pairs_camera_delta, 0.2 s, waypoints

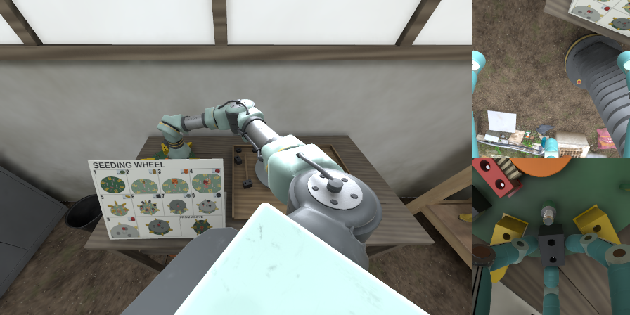R -247 48 763, -1 69 73, 90 -31 30, 35, tips 0 -25 146, 23 13 147, -21 12 146. L -483 110 223, 0 69 72, 64 -55 53, 142, tips 0 82 147, 71 -41 147, -71 -41 147. Base. Head -50 46. Camera 1447, 0 -69 -72

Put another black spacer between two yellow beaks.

R: position x=+0 y=-3 z=-3 grip=+2 thumb thumb_x=+0 thumb_y=-1 thumb_z=+0 index index_x=+1 index_y=+0 index_z=+0 middle middle_x=+0 middle_y=+0 middle_z=+0 | L: position x=+0 y=+0 z=+0 rotation rx=+0.1 ry=+0.0 rz=+0.0 | base forward=+0 left=+0 turn_left=+0.0 | head pan=+0.2 tilt=-0.1
